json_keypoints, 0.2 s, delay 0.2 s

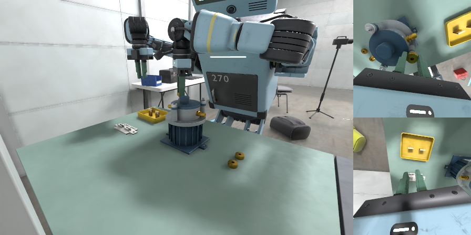R 429 -297 221, -1 0 -100, -30 95 0, 18. L 440 -51 179, 0 -1 -100, -64 -77 0, 28. Base. Camera 915 335 311, -71 -61 -36, -65 76 -1
{"right": {"points": [429.9, -297.2, 341.0, 434.8, -315.3, 221.0, 423.4, -279.3, 221.0]}, "left": {"points": [439.9, -49.9, 299.3, 424.9, -69.3, 179.4, 455.5, -32.6, 179.2]}, "base": [0.0, 0.0, 0.000]}

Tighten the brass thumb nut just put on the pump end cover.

{"right": {"points": [429.9, -297.1, 341.3, 434.8, -315.2, 221.3, 423.5, -279.1, 221.3]}, "left": {"points": [439.6, -49.6, 299.5, 419.4, -50.1, 179.4, 461.0, -51.4, 179.7]}, "base": [0.0, -0.1, 0.000]}
